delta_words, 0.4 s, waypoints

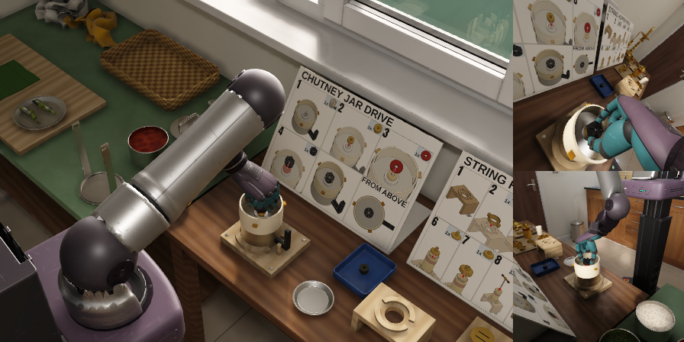R 8 1187 1077, 0 100 1, 93 0 -37, 15, tips 15 25 124, 15 65 126, 6 45 63, -10 43 56, -22 41 51. Base. Camera 1313, 0 71 71, 100 0 0

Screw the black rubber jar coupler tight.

R left 3 away 1 cw 60 tipleft 1 close 15t504522494i503480494m500500500r500500500l501499501 B500500500
